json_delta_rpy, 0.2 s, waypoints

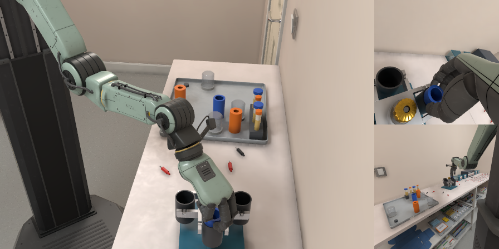R 796 183 138, 1 1 -100, 100 6 1, 34, tips 19 27 148, 32 80 149, 8 80 148, -13 52 68. Base. Camera 1317 -233 883, -68 44 -58, 54 84 0

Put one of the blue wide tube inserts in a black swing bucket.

{"arm": {"position": {"x": -2.3, "y": 0.3, "z": -0.1}, "rotation": {"roll": -0.1, "pitch": 0.5, "yaw": 0.0}, "grip": 0.30, "thumb": {"thumb_x": -0.3, "thumb_y": -0.5, "thumb_z": -0.1}, "index": {"index_x": -1.1, "index_y": 0.5, "index_z": 0.0}, "middle": {"middle_x": 0.0, "middle_y": 0.4, "middle_z": -0.5}, "ring": {"ring_x": 0.0, "ring_y": 0.1, "ring_z": 0.0}}}
